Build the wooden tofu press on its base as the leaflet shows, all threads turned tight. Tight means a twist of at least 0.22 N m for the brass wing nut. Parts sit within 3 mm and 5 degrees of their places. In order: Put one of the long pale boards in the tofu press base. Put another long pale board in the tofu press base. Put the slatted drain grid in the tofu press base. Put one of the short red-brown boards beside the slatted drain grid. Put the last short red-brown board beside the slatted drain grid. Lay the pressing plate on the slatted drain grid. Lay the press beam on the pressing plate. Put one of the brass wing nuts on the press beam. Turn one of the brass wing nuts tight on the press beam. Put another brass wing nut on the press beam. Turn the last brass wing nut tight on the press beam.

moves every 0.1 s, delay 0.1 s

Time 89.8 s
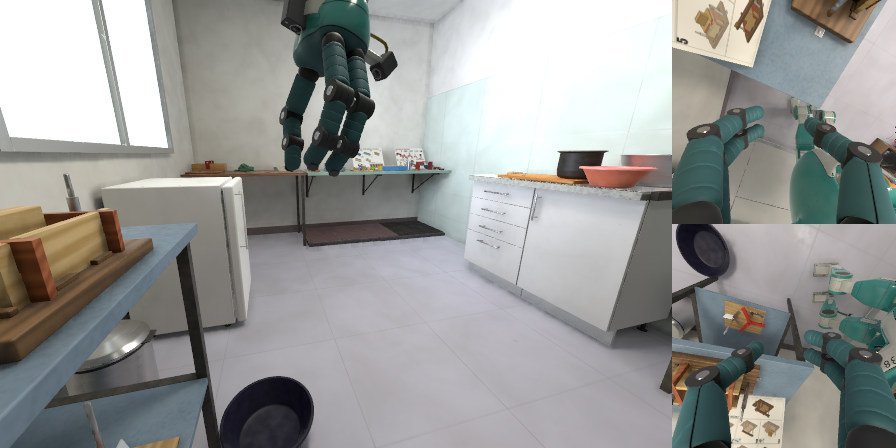C515 R490500317481597482559497419044t500469645i512530646m488530646e574448335 L408477247500600499581500559044t500531646i512470647m488470647e378445184 E464515

B488540443
B487540444
B488539445
B488538446
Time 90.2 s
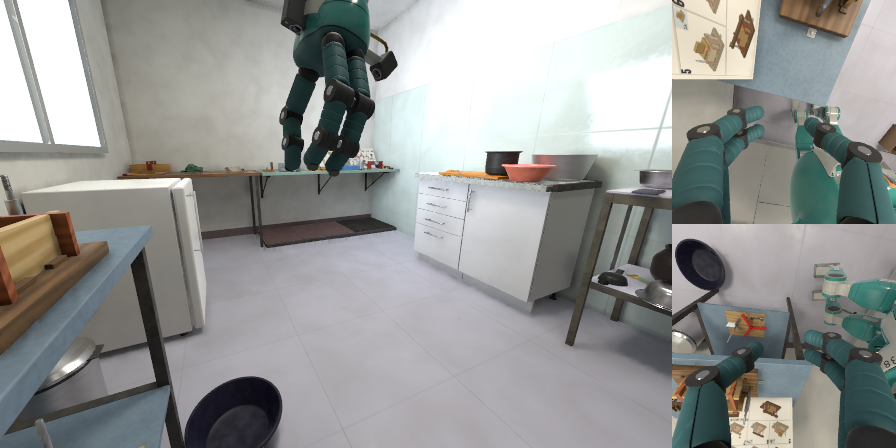C515 R490500317481597482559497419044t500469645i512530646m488530646e575448332 L408477247500600499581500559044t500531646i512470647m488470647e376445186 E464515

B489537447
B489536449
B489534451
B490532454
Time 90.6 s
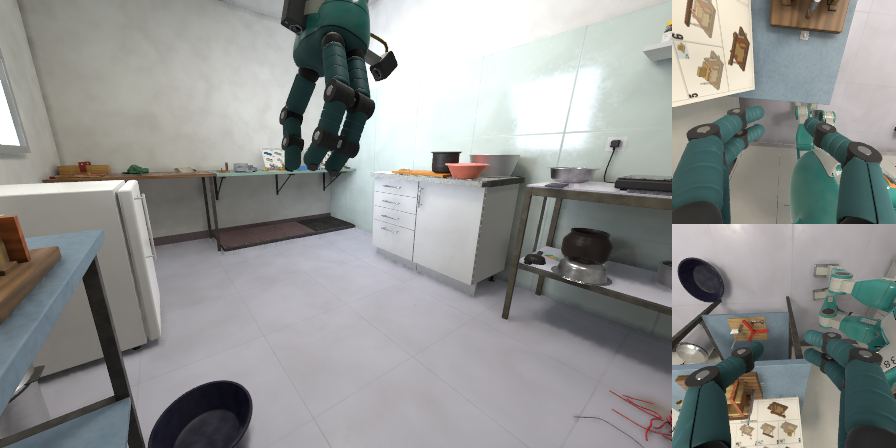C515 R490500317481597482559497419044t500469645i512530646m488530646e574448334 L408477247500600499581500559044t500531646i512470647m488470647e378445185 E464515

B491530457
B491528460
B491526463
B492523467
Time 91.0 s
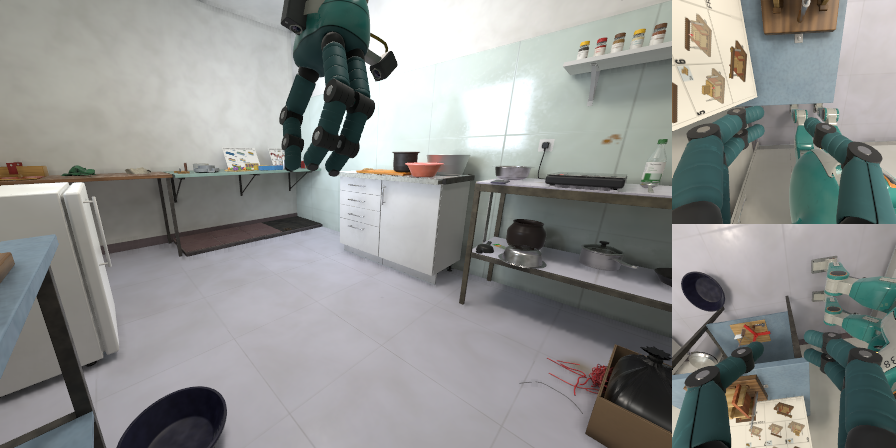C515 R490500317481597482559497419044t500469645i512530646m488530646e575448333 L408477247500600499581500559044t500531646i512470647m488470647e378445185 E464515

B493521470
B494518474
B495516478
B496513482
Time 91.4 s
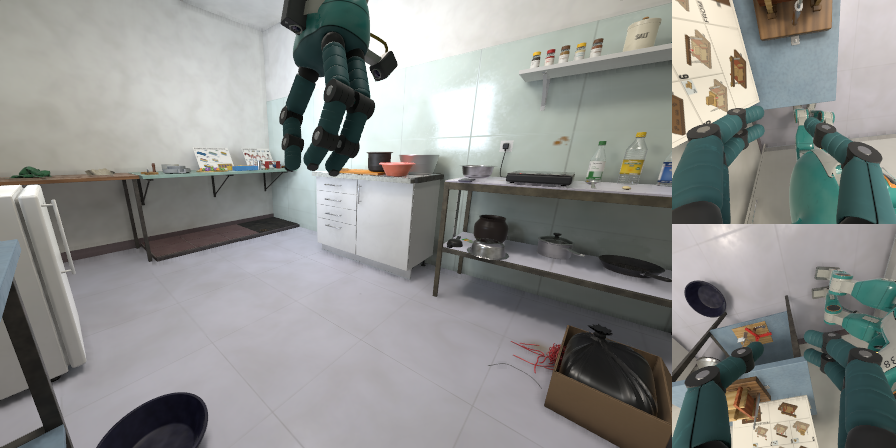C515 R490500317481597482559497419044t500469645i512530646m488530646e575448333 L408477247500600499581500559044t500531646i512470647m488470647e377445185 E464515

B497510486
B498506490
B499503495
hold
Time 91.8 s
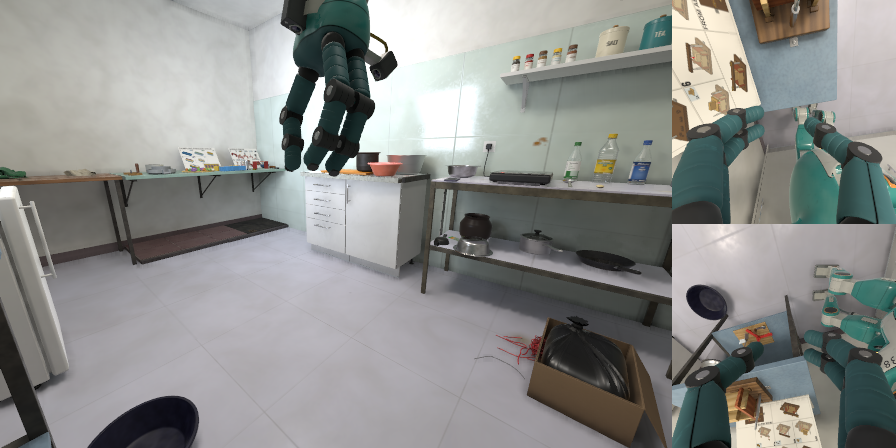C515 R490500317481597482559497419044t500469645i512530646m488530646e575448332 L408477247500600499581500559044t500531646i512470647m488470647e377445185 E464515

hold
hold
E505500
E525498
E556494
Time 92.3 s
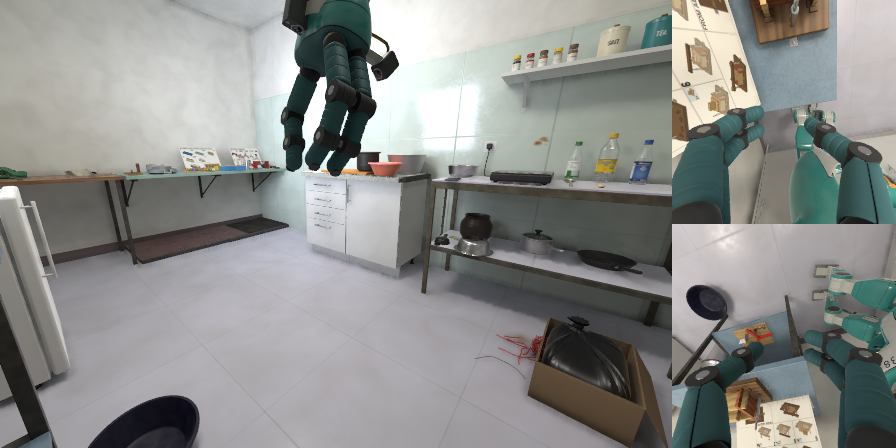C515 R491500317481597483558497418044t500469645i512530646m488530646e577448330 L408477248500600499581500558044t500531646i512470647m488470647e376445187 E465515

E590491
E619488
E638486
E644485
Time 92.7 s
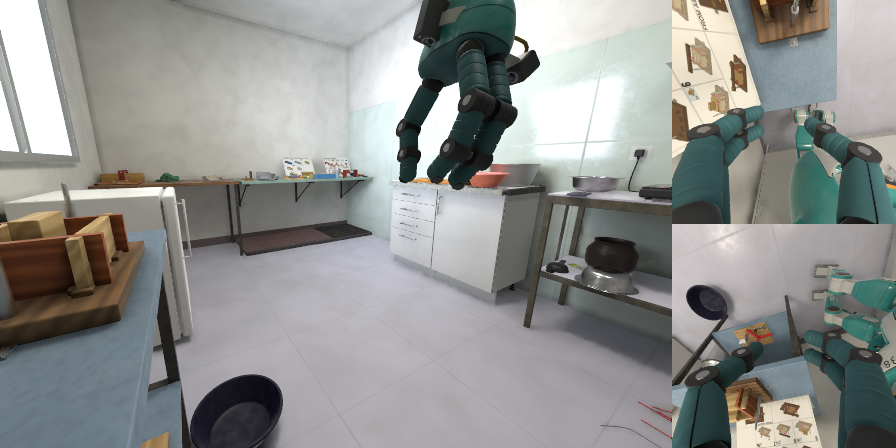C513 R525501313476597491523497403044t500469645i512530646m488530646e609449293 L422478281500600499597500523044t500531646i512470647m488470647e369446236 E487513

E637486
E618488
E588491
hold
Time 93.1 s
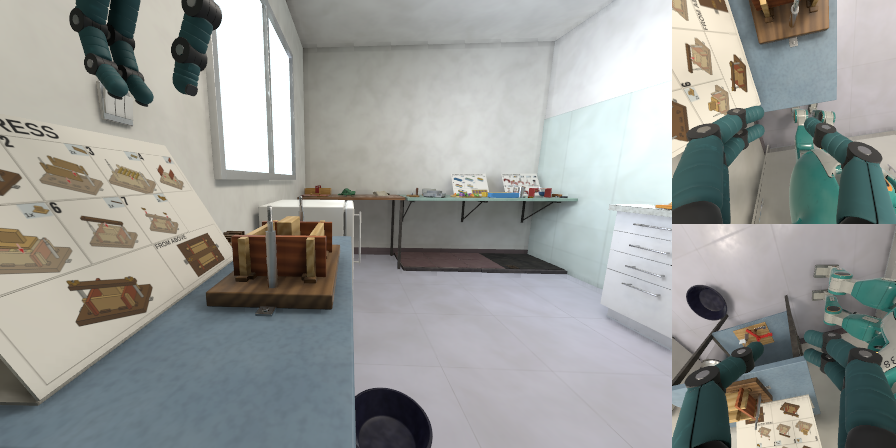C509 R569502281475597507462497407044t500469645i512530646m488530646e626451216 L466479315500600499593500463044t500531646i512470647m488470647e397447308 E522509

hold
hold
hold
hold
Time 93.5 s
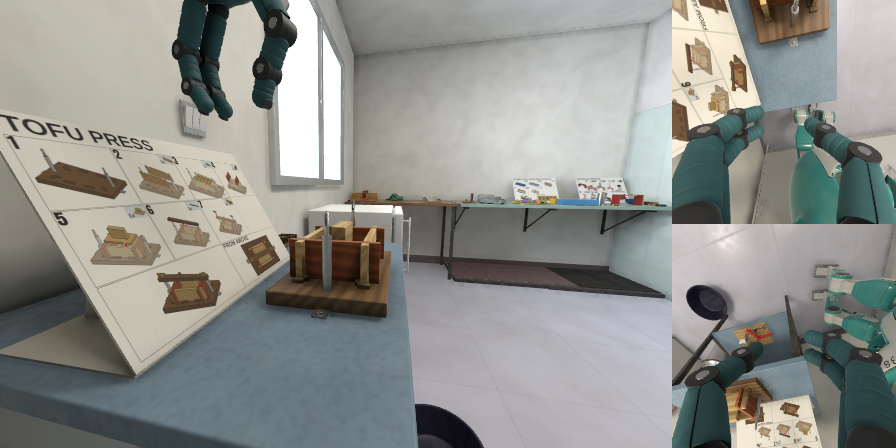C509 R573503275476597509455497411044t500469645i512530646m488530646e625451206 L473479317500600499590500455044t500531646i512470647m488470647e404447316 E527509

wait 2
L486494508500499500500t500499500
L471488516500498500500
L460484521500497500500
L455482524500497500500
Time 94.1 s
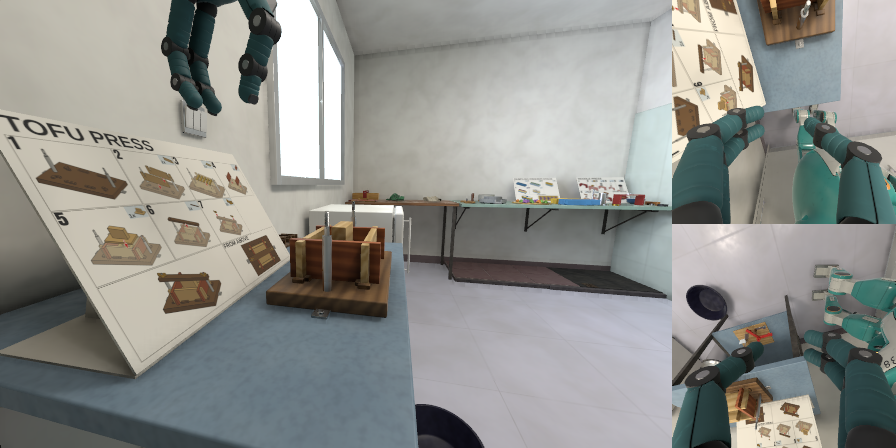C509 R573503275476597509455497411044t500469645i512530646m488530646e624451206 L467477320500600499590500457043t500531646i512470647m488470647e399447313 E527509

L455481525500497500500
L457482524501497500500e479491477
L464487520501497501500e484488479
L470491516e488491483
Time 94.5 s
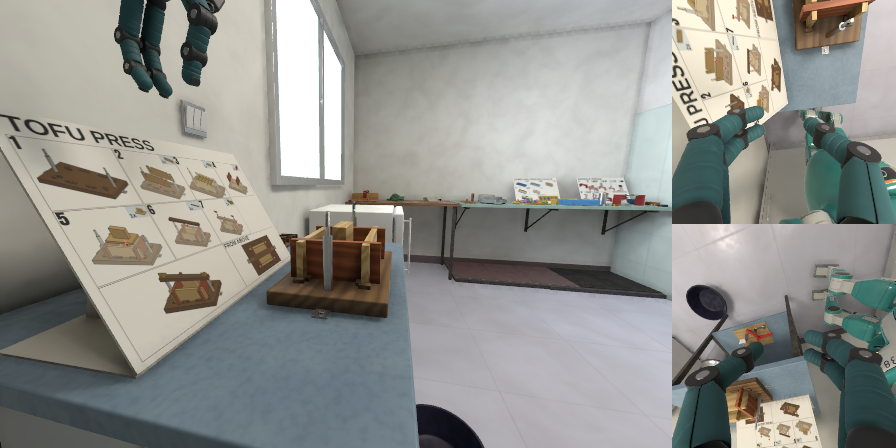C509 R573503275476597509455497411044t500469645i512530646m488530646e625451206 L448469331500600499592499461043t500531646i512470647m488470647e388445303 E527509

L473494516500498501500e491494487
L471497518500497500500e491496488
L463504523500496500500
L457510527501496500500
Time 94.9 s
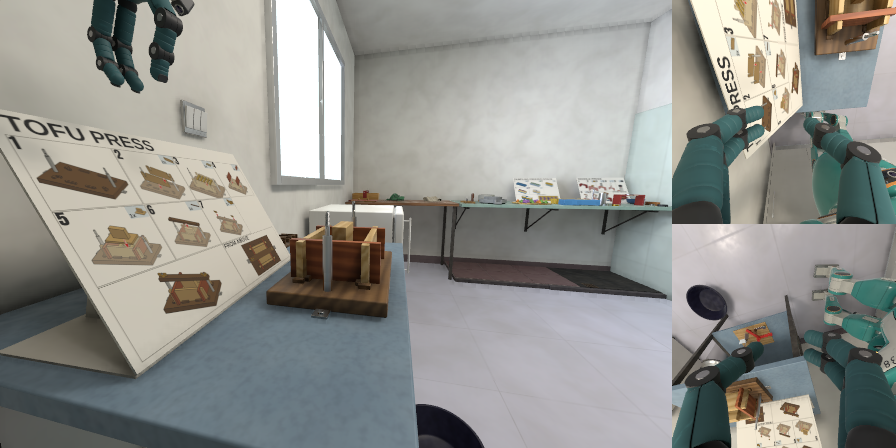C509 R573503275476597509455497411044t500469645i512530646m488530646e625451206 L435466338500600499593500464043t500531646i512470647m488470647e383442297 E527509

L454513529501495501500
L455513530500495501500
L456514530500495500500
L457516530501495500500
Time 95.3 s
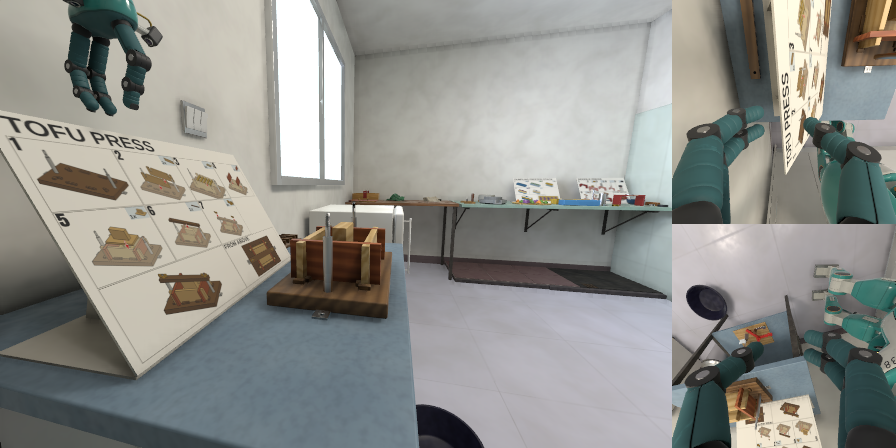C509 R573503275476597509455497411044t500469645i512530646m488530646e625451206 L416471350500600499596500471043t500531646i512470647m488470647e380445294 E527509

L459521529501496500500
L468529528501497501500
L483541524501498501500
L496549520
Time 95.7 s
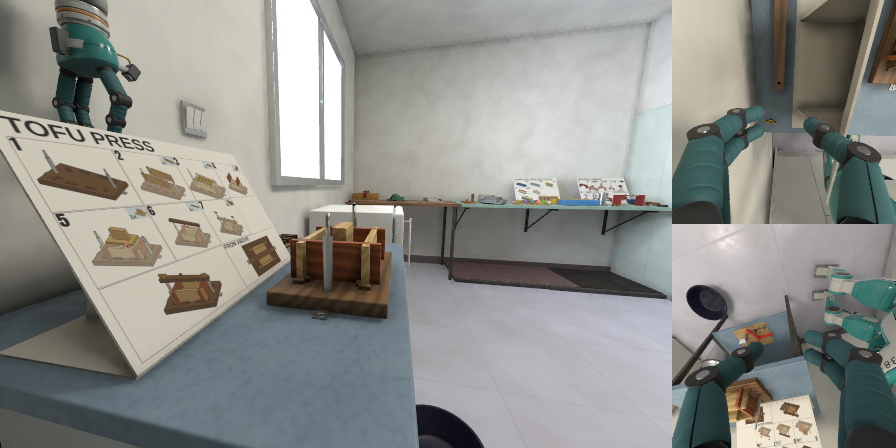C509 R573503275476597509455497411044t500469645i512530646m488530646e625451206 L399481362500600499597500477043t500531646i512470647m488470647e380446295 E527509

L502552518
L504553517
L505553516e508505510
L505553516e511504514
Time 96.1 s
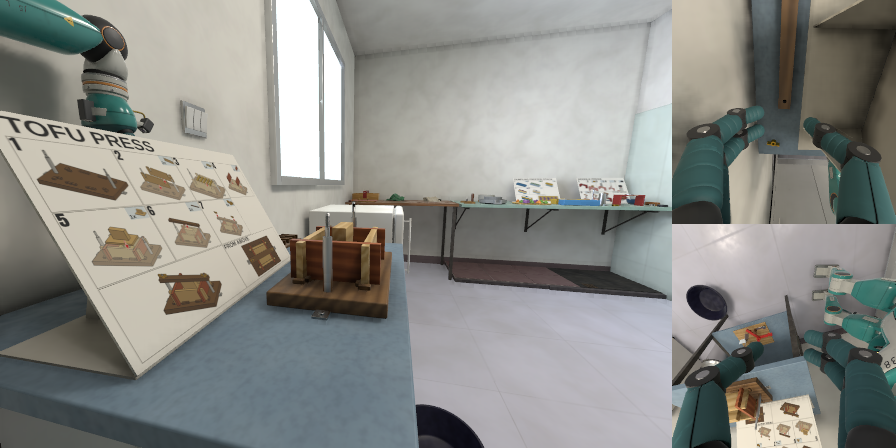C509 R573503275476597509455497411044t500469645i512530646m488530646e625451206 L398503370500600500597500478043t500531646i512470647m488470647e381449298 E527509

L505551516
L503551515
L503546513
L502535510
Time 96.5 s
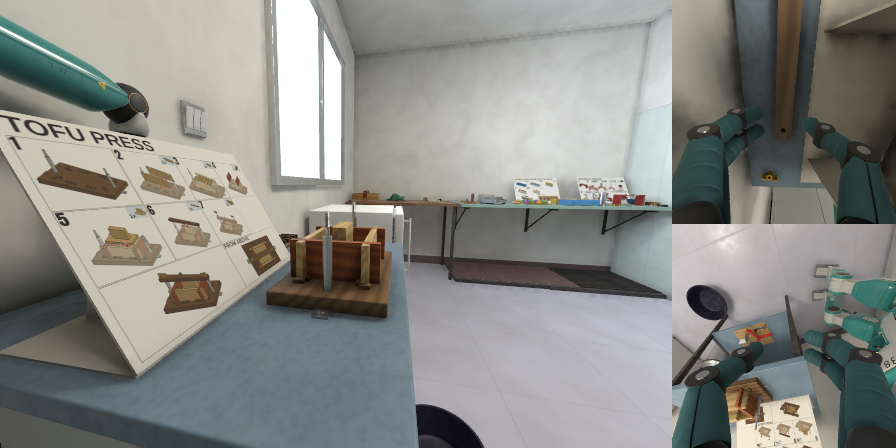C509 R573503275476597509455497411044t500469645i512530646m488530646e625451206 L400525377500600500597500477043t500531646i512470647m488470647e387452305 E527509

L501517505
hold
hold
hold
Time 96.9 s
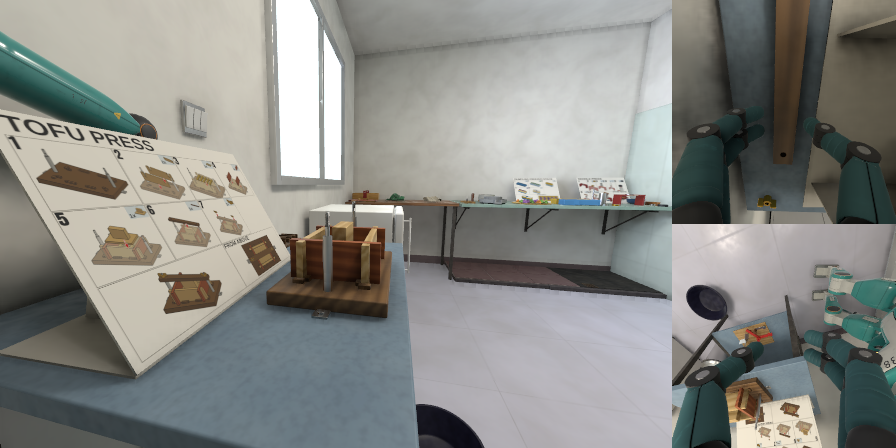C509 R573503275476597509455497411044t500469645i512530646m488530646e625451206 L400535380500600500597500478043t500531646i512470647m488470647e390455309 E527509

hold
L502508503
L504516506
L503519505
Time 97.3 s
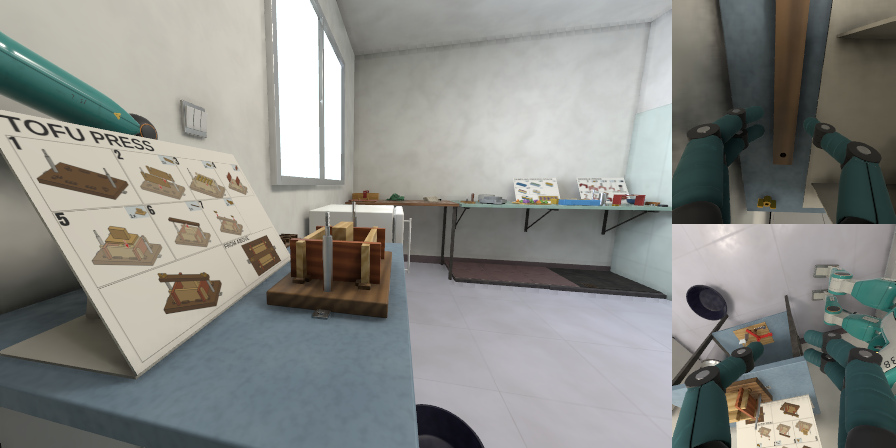C509 R573503275476597509455497411044t500469645i512530646m488530646e625451206 L400536380500600500597500478043t500531646i512470647m488470647e390456309 E527509

L501516502
L500509500
L500503499
hold
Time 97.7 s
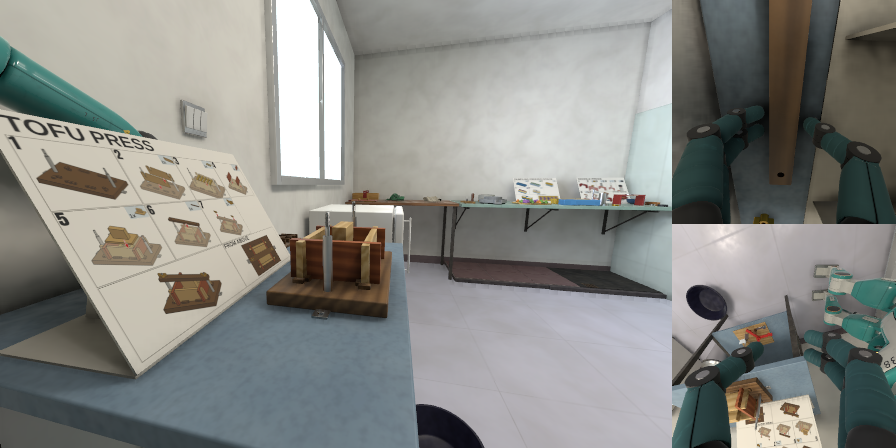C509 R573503275476597509455497411044t500469645i512530646m488530646e625451206 L401542381500600500597500477043t500531646i512470647m488470647e392458312 E527509

L499500500t500495500i500504500m500504500
Lt500488500i500512500m500512500
Lt500488500i500512500m500512500
Lt500495500i500505500m500505500
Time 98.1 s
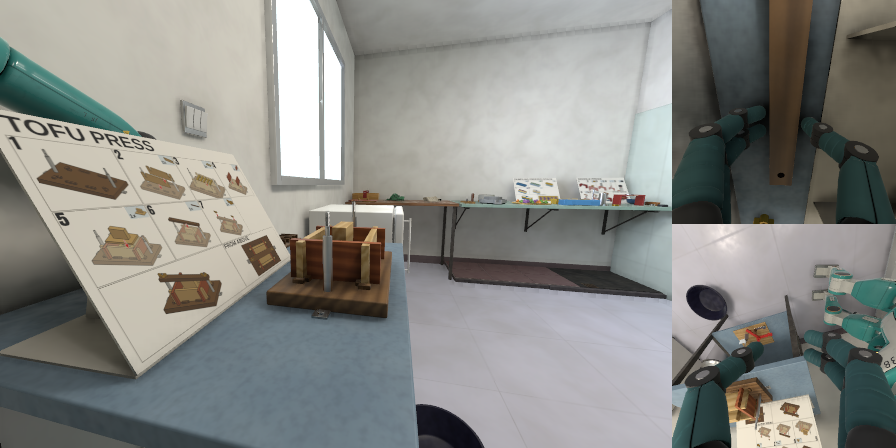C509 R573503275476597509455497411044t500469645i512530646m488530646e625451206 L401542381500600500597500477034t500526646i512474647m488474647e392458312 E527509

Lt500488495i500508497m500508497
Lt500472485i500521491m500521491
Lt500459474i500532484m500532484
Li500533483m500533483
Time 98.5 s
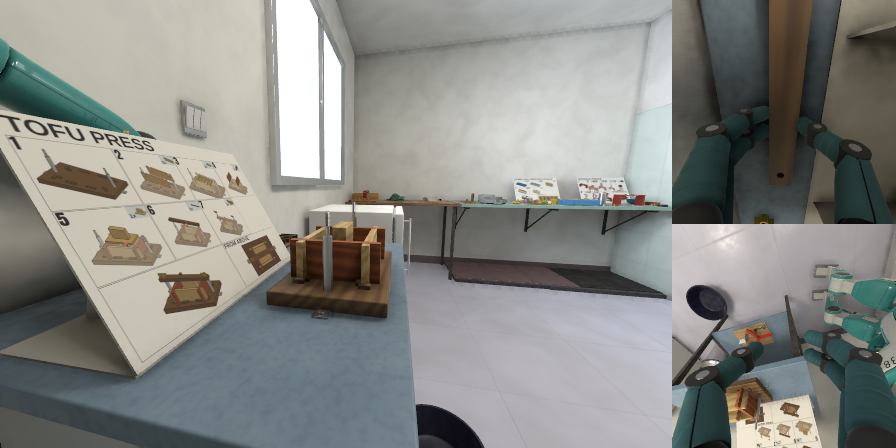C509 R573503275476597509455497411044t500469645i512530646m488530646e625451206 L401542381500600500597500478026t500521645i512478647m488478647e392458312 E527509

Lt500460475i500535483m500535483
hold
hold
L498486500
L497473501
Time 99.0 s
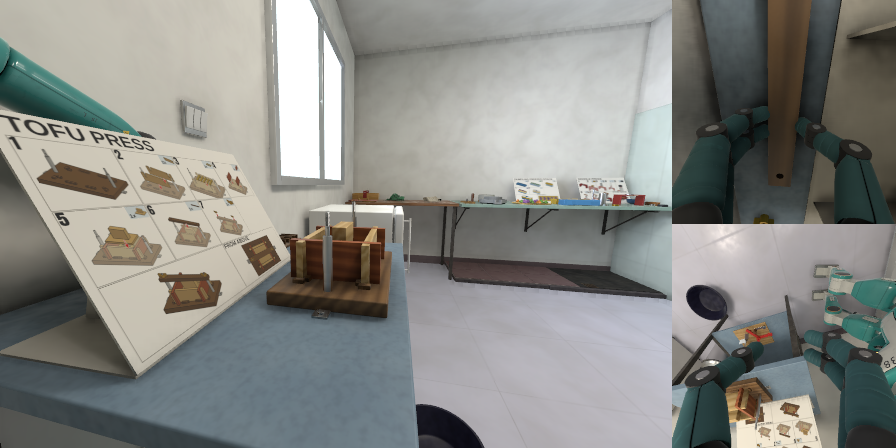C509 R573503275476597509455497411044t500469645i512530646m488530646e625451206 L401542381500600500597500477025t500520644i512478647m488478646e392458312 E527509

L497466500
L499466500
L500466500
L500467500
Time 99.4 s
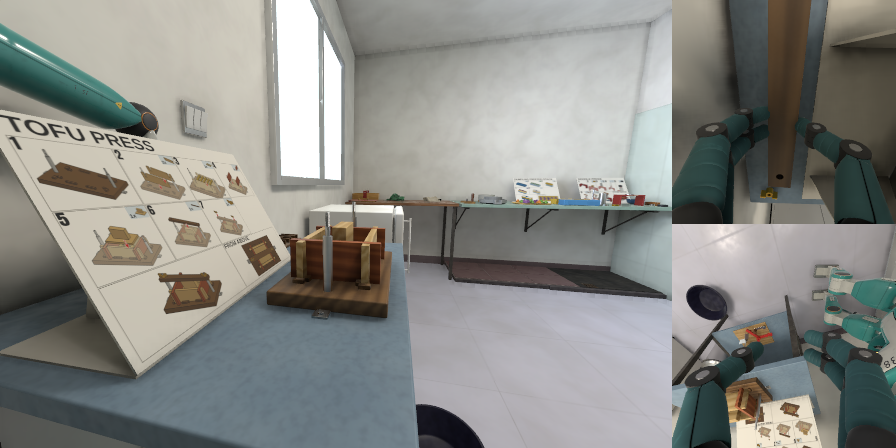C509 R573503275476597509455497411044t500469645i512530646m488530646e625451206 L400528382500600500597500478025t500520644i512478647m488478646e390455309 E527509

L500467500
L500467500e502489498
L500467500
L500466500
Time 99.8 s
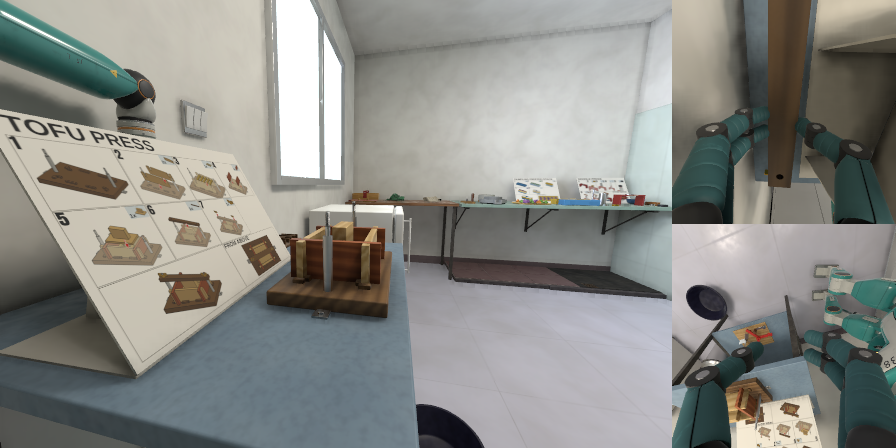C509 R573503275476597509455497411044t500469645i512530646m488530646e625451206 L400513382500600500597500478025t500520644i512478647m488478646e390451308 E527509

L499467499
L500467499
L501467500
L502467500
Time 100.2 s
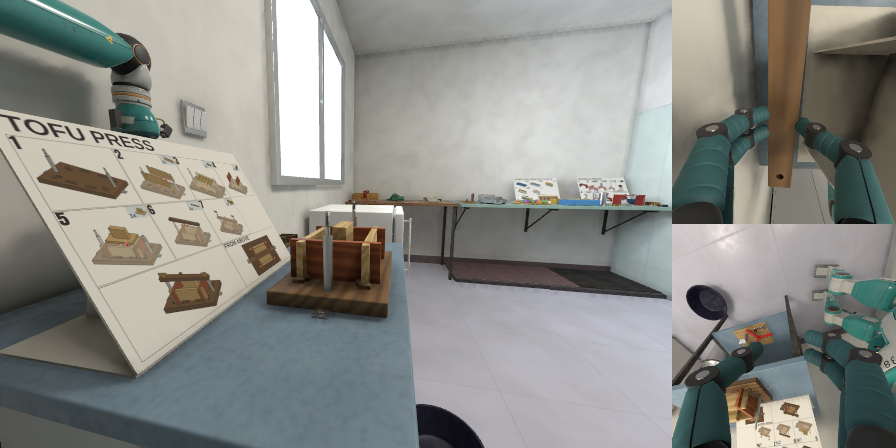C509 R573503275476597509455497411044t500469645i512530646m488530646e625451206 L400499381500600500597500478025t500520644i512478647m488478646e391447307 E527509

L502464500
L503460499
L507455498
L513452497
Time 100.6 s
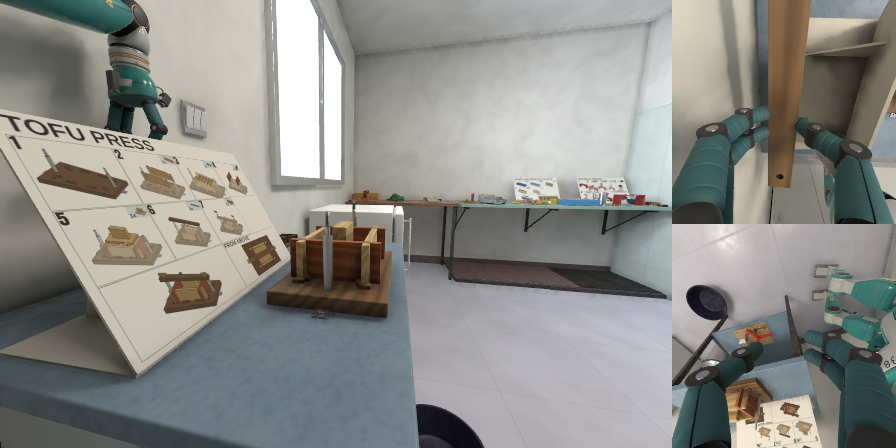C509 R573503275476597509455497411044t500469645i512530646m488530646e625451206 L401482381500600500597500478025t500520644i512478647m488478646e395444309 E527509

L528460495
L542474492e512486502
L550489491e507491500
L553498490e506495501
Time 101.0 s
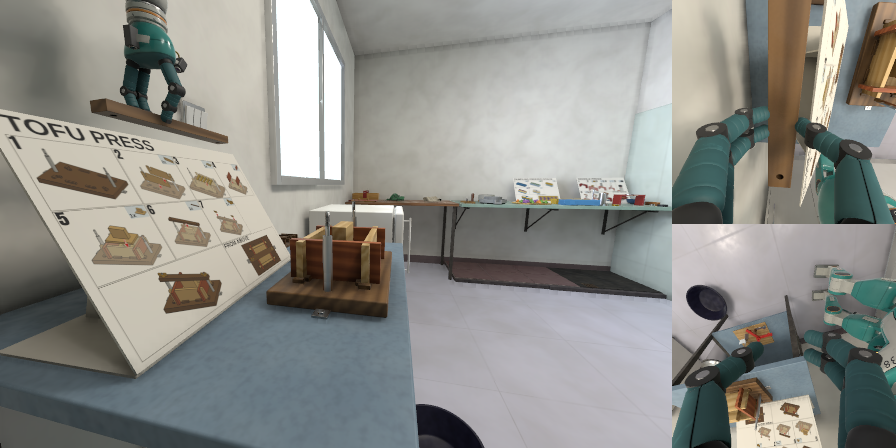C509 R573503275476597509455497411044t500469645i512530646m488530646e625451206 L415467379500600500597500478025t500520644i512478647m488478646e401437311 E527509

L554504491
L554508492
L554511493
L553513494
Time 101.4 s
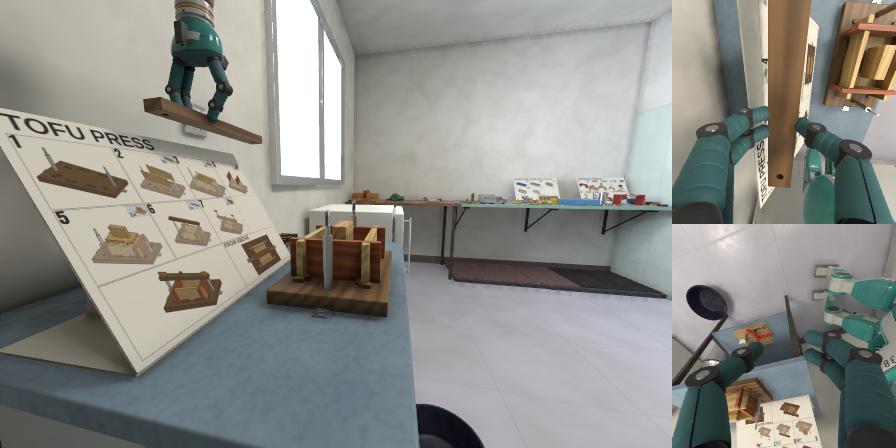C509 R573502275476597509455497411044t500469645i512530646m488530646e625451206 L438470375499600500597501478025t500520644i512478647m488478646e405436312 E527509

L552516494500499499500
L552517494t500461476i500536482m500535482
L552517495e525499510
L552517495e528499510
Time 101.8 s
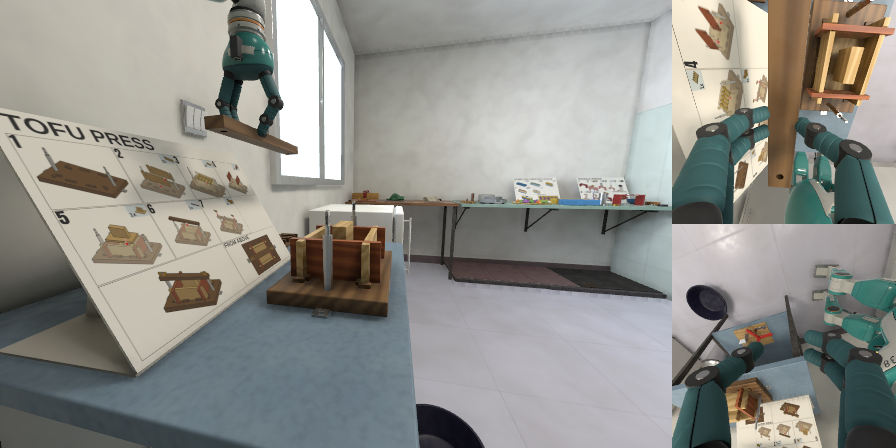C509 R573502275476597509455497411044t500469645i512530646m488530646e625451206 L461477373500600500598500478025t500520644i512478647m488478646e413436317 E527509

L552517495e531500510
L552518495
L551518495
L548520495500499500500
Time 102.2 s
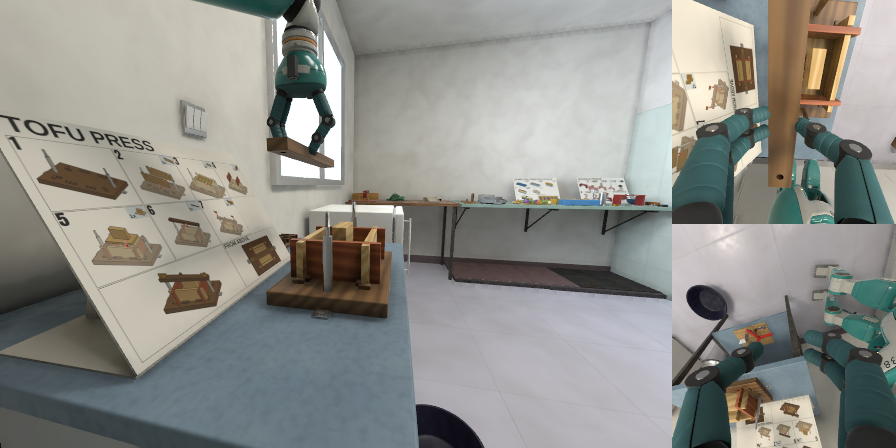C509 R573503275476597509455497411044t500469645i512530646m488530646e625451206 L484485371500600500598500478025t500520644i512478647m488478646e427437321 E527509

L536524497
L523527498
L511529499
L505526499
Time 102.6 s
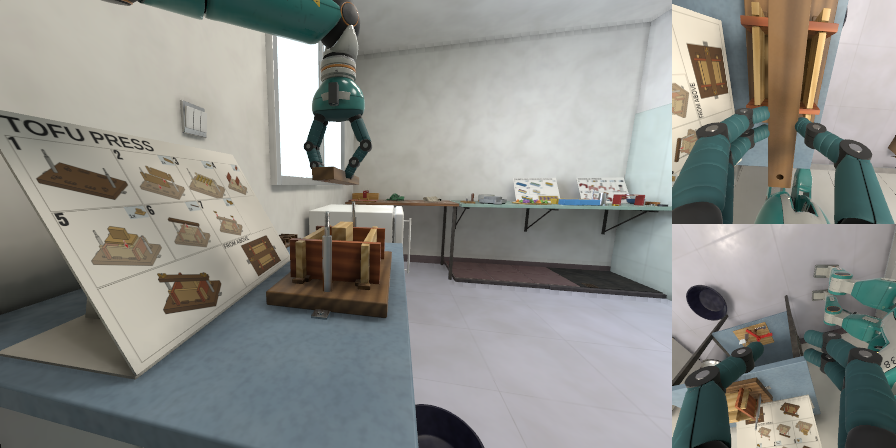C509 R573503275476597509455497411044t500469645i512530646m488530646e625451206 L498496369499600500598501479025t500520644i512478647m488478646e438441324 E527509

L501516500
hold
L500500500
hold
hold
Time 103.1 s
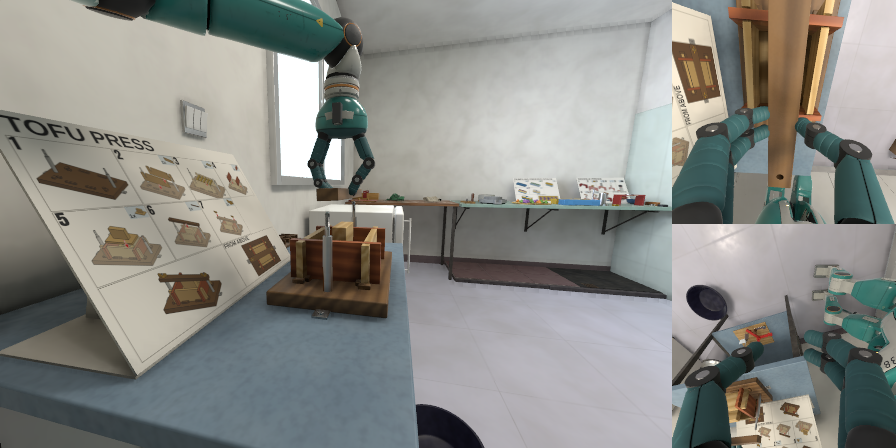C509 R573503275476597509455497411044t500469645i512530646m488530646e625451206 L499502369500600500598500479025t500520644i512478647m488478646e438444325 E527509

L499502500501501500500
L498505500
L498506500502501500500
L498506500502501501500
L499506500
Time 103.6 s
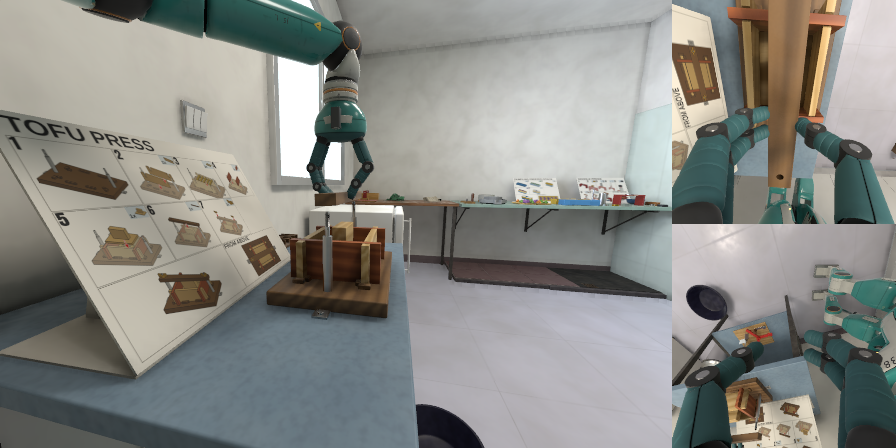C509 R573503275476597509455497411044t500469645i512530646m488530646e625451206 L498504369500600502598501478025t500520644i512478647m488478646e437445325 E527509

L500506500
L500507500
L500506500e500499500
L500504500
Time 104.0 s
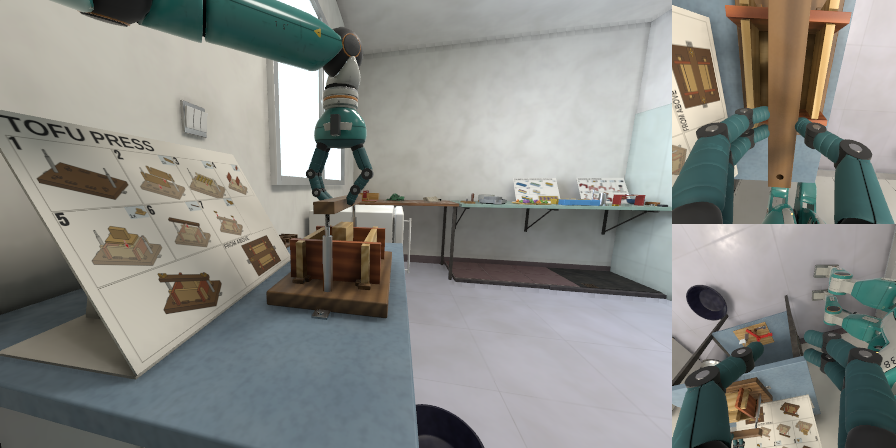C509 R573503275476597509455497411044t500469645i512530646m488530646e625451206 L498506369499600502597502478025t500520644i512478647m488478646e437446326 E527509

hold
hold
hold
L500510500
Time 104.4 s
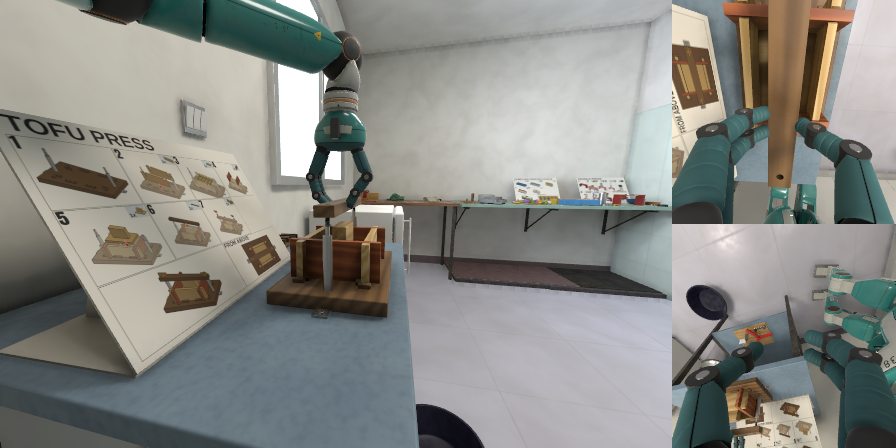C509 R573502275476597509455497411044t500469645i512530646m488530646e625451206 L498507369499600502597502478025t500520644i512478647m488478646e437445325 E527509

L500520500
L500519500
L500512500
hold
